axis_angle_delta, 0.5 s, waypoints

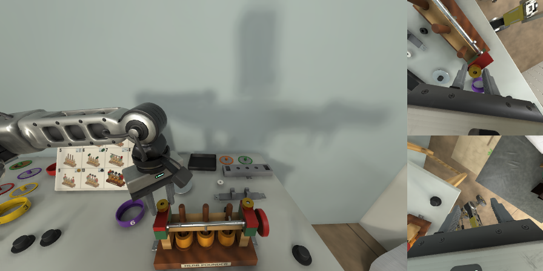R 319 -359 150, 0 0 -100, -48 -88 0, 69. L 318 178 185, 0 0 -100, -80 59 0, 34. Base. Camera 129 24 477, 87 23 -44, 26 -97 0

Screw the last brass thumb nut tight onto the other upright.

right position: 0.0 0.0 0.0
left position: 0.0 0.0 0.1; rotation: 0.00 0.02 1.00 19.7; gripper: 0.0
